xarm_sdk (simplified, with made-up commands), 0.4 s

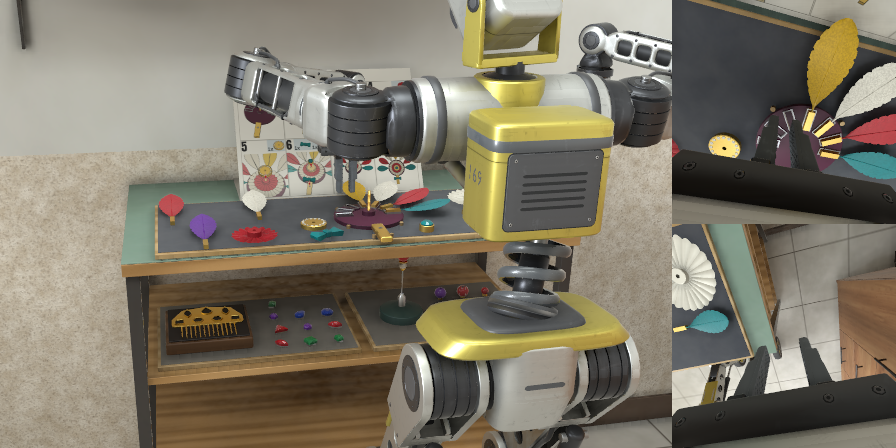R 413 -355 163, 0 0 -100, 0 -100 0, 38. L 513 129 66, 0 0 -100, -2 -100 0, 15. Base. Camera -1064 510 561, 92 -21 -34, -22 -98 1
right.set_servo_cartesian([412.8, -355.2, 163.1, -180.0, 0.0, -0.1])
right.set_gripper_position(294)
left.set_servo_cartesian([513.4, 129.0, 66.4, 179.8, -0.3, -1.2])
left.set_gripper_position(118)
base.move(0.0, 0.0, 0.0)

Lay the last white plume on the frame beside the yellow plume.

right.set_servo_cartesian([412.8, -355.0, 163.2, -180.0, 0.0, -0.1])
left.set_servo_cartesian([507.9, 245.9, 65.3, 179.8, -0.2, -1.3])
left.set_gripper_position(218)
base.move(-0.2, 0.0, 0.0)
